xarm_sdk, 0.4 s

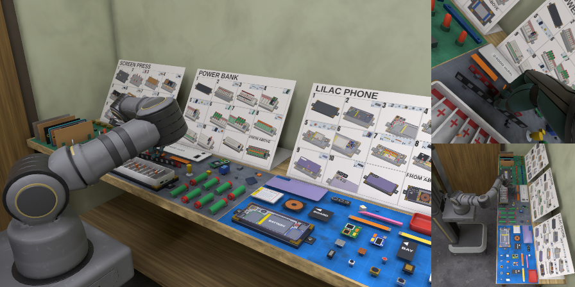R 524 202 41, 0 0 -100, 100 -1 0, 0, tips 12 35 105, 18 43 106, 3 45 105. Base. Camera -188 -601 494, 74 57 -37, 61 -80 -2
arm.set_servo_cartesian([524.1, 202.0, 41.0, 179.9, 0.0, 89.5])
arm.set_gripper_position(0)
arm.move_thumb(12.3, 34.5, 105.0)
arm.move_index(17.6, 42.6, 105.5)
arm.move_middle(3.3, 44.5, 105.1)
base.move(0.0, 0.0, 0.0)

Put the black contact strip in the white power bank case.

arm.set_servo_cartesian([520.7, 201.3, 48.2, 180.1, 0.0, 89.1])
arm.move_thumb(13.5, 44.3, 101.9)
arm.move_index(17.6, 40.6, 103.9)
arm.move_middle(3.4, 42.1, 104.1)
base.move(0.2, -0.1, 0.0)
